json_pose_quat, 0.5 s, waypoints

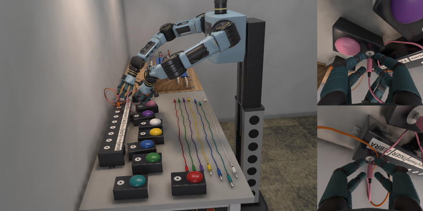R 627 -112 113, 50 29 -82, -50 86 0, 19, tips 19 -18 131, 19 18 131, -19 18 131, -19 -18 132. L 506 -68 92, 38 -37 -85, 70 71 1, 18, tips 19 17 132, 19 -17 131, -19 -18 131, -19 18 131. Base. Camera 374 1531 705, 2 -92 -38, -100 1 -8
{"right": {"position": [0.627, -0.112, 0.113], "rotation": [0.292, -0.248, 0.920, 0.081], "gripper": 0.019, "thumb": [0.019, -0.018, 0.131], "index": [0.019, 0.018, 0.131], "middle": [-0.019, 0.018, 0.131], "ring": [-0.019, -0.018, 0.132]}, "left": {"position": [0.506, -0.068, 0.092], "rotation": [0.258, 0.367, 0.888, -0.101], "gripper": 0.018, "thumb": [0.019, 0.017, 0.132], "index": [0.019, -0.017, 0.131], "middle": [-0.019, -0.018, 0.131], "ring": [-0.019, 0.018, 0.131]}, "base": [0.000, 0.000, 0.000]}

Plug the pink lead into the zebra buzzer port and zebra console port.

{"right": {"position": [0.631, -0.109, 0.127], "gripper": 0.020, "middle": [-0.019, 0.017, 0.131], "ring": [-0.019, -0.018, 0.131]}, "left": {"position": [0.511, -0.072, 0.105], "middle": [-0.019, -0.019, 0.131], "ring": [-0.019, 0.018, 0.132]}}
